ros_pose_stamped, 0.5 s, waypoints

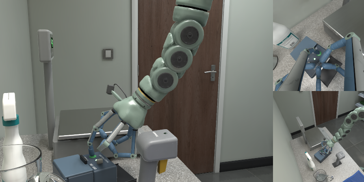R 654 74 78, 59 29 -75, -52 -58 -63, 10, tips 0 -2 192, 15 -5 133, 9 13 133, -9 13 133, -15 -5 133. Camera 192 619 384, 50 -85 -18, -86 -51 0
pose: {position: {x: 0.6541, y: 0.0739, z: 0.0778}, orientation: {x: -0.858, y: 0.374, z: -0.227, w: 0.268}}
gripper: {position: 0.0097}
thumb: {thumb_x: 0.0000, thumb_y: -0.0018, thumb_z: 0.1918}
index: {index_x: 0.0146, index_y: -0.0048, index_z: 0.1327}
middle: {middle_x: 0.0092, middle_y: 0.0127, middle_z: 0.1332}
ring: {ring_x: -0.0092, ring_y: 0.0127, ring_z: 0.1332}
little: {little_x: -0.0146, little_y: -0.0048, little_z: 0.1327}

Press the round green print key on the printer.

pose: {position: {x: 0.6539, y: 0.0745, z: 0.0982}, orientation: {x: -0.859, y: 0.373, z: -0.226, w: 0.270}}
gripper: {position: 0.0089}
thumb: {thumb_x: 0.0000, thumb_y: 0.0009, thumb_z: 0.1916}
index: {index_x: 0.0148, index_y: -0.0045, index_z: 0.1326}
middle: {middle_x: 0.0095, middle_y: 0.0126, middle_z: 0.1331}
ring: {ring_x: -0.0095, ring_y: 0.0126, ring_z: 0.1331}
little: {little_x: -0.0148, little_y: -0.0045, little_z: 0.1326}
